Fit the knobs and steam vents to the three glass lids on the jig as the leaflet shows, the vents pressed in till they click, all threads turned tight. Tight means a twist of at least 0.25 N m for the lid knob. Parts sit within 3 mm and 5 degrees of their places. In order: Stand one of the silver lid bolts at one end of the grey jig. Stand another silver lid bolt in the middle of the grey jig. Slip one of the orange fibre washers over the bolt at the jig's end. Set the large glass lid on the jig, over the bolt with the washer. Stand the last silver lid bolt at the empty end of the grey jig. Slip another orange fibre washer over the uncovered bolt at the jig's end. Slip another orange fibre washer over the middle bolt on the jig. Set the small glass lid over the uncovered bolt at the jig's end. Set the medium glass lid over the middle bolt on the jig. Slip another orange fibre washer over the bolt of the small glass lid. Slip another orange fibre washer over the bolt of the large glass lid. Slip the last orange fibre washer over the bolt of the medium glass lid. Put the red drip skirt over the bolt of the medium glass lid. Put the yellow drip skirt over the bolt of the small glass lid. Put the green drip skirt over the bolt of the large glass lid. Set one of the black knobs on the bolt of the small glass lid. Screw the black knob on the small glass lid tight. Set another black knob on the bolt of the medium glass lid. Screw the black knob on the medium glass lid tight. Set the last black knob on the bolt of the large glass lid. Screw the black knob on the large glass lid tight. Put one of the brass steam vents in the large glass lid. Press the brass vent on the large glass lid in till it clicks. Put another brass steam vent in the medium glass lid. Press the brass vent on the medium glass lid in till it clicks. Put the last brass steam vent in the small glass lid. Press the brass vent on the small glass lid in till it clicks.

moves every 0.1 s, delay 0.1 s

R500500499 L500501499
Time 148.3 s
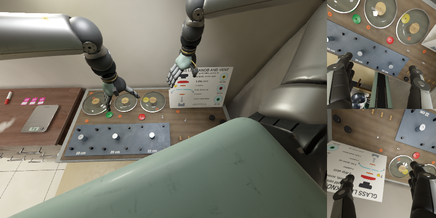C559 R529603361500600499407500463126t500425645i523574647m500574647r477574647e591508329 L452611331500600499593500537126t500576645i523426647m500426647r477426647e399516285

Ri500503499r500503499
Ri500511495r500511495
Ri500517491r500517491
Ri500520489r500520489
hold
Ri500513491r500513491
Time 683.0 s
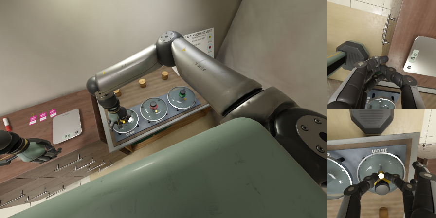C559 R442651321498600500410498457011t500484645i523578645m500513646r477578645e509549336 L366644276500600500445500583000t500505640i523507641m500494647r477507641e358546209

Lt500506502i500491504m500503499r500491504
R501503500 Lt500508503i500491504m500501500r500491504
R500507501
R500509501 Lt500503501i500498501m500502499r500498501
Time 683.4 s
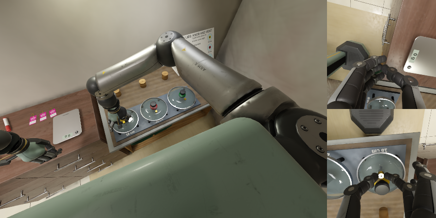C559 R442651321498600500410498457011t500484645i523578645m500513646r477578645e509549336 L366644276500600500445500583000t500509641i523501644m500494647r477501644e358546209

R500509501 Lt500491496i500505498m500507497r500505498
R501506500 Lt500481490i500510495m500512494r500510495
R501503500 Lt500480490i500511495m500512495r500510495
Lt500487494i500505498m500510496r500505498
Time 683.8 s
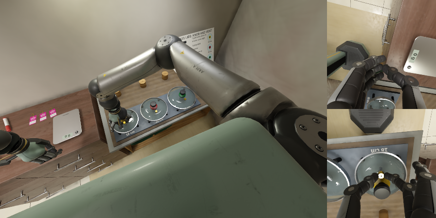C559 R441655322498600500410498456011t500484645i523578645m500513646r477578645e508551335 L366644276500600500445500583000t500508641i523502644m500496646r477502644e358546209

Lt500496498i500498501m500507497r500498501
Lt500503501i500493504m500504498r500493504
Lt500509503i500490505m500501500r500491505
hold
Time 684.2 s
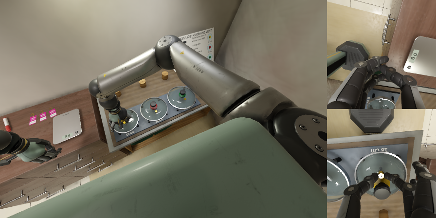C559 R441655322498600500410498456011t500484645i523578645m500513646r477578645e508552335 L366644276500600500445500583000t500506640i523505643m500494647r477505642e358546209

Li500495502
Lt500496499i500502499m500505498r500501499
Lt500485493i500508496m500510495r500507496
Lt500478489i500511494m500513493r500511494
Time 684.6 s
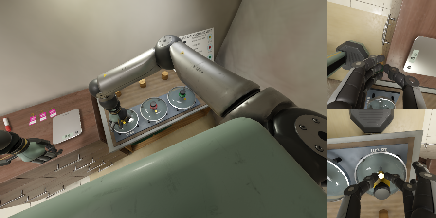C559 R441655322498600500410498456011t500484645i523578645m500513646r477578645e508552335 L366644276500600500445500583000t500513643i523498646m500495647r477499646e358546209

R502500500 Lt500482490m500511494r500508495
Lt500491495i500501499m500509496r500501499
Lt500500499i500495503m500506498r500495503
Lt500507502i500491505m500503499r500491505
